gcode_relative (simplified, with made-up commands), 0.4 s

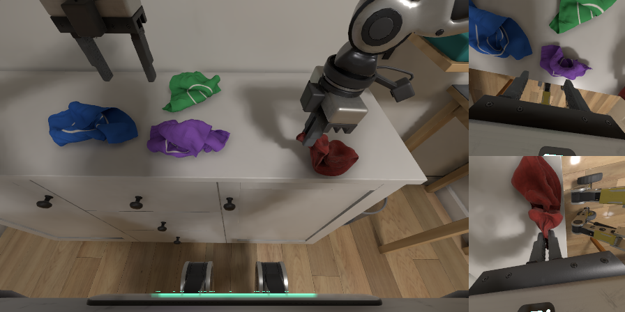R 371 -150 880, 0 10 -100, -100 -3 0, 8. L 435 190 983, 0 0 -100, -2 -100 0, 70. Base. Head 0 54. Camera 113 0 1176, 58 0 -81, 0 -100 0

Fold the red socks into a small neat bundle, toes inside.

T1 G91 G1 X-1.2 Y-8.9 Z6.2 A3.9 B0.1 C1.0 S6.6
